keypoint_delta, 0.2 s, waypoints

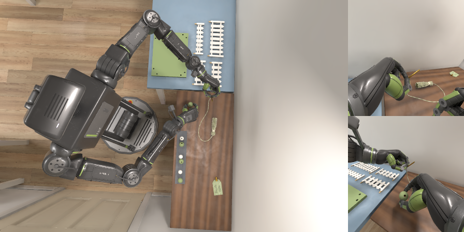R 98 1159 189, 6 80 60, 98 -15 10, 14, tips 15 26 124, 15 66 125, 7 44 64, -10 42 57, -22 41 52. L 217 1134 228, 8 59 -80, -97 21 6, 0, tips 20 -38 107, 19 -51 108, 7 -45 63, -10 -43 56, -22 -41 51. Base. Camera 1263, 0 99 11, 100 0 0

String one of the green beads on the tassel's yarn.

R537477435497463537469469535t500506498i501493498m500500500r500500500l501499501 L489506485501498499501498499t499490494i502507495m500501500r500501501l501501500 B500500500
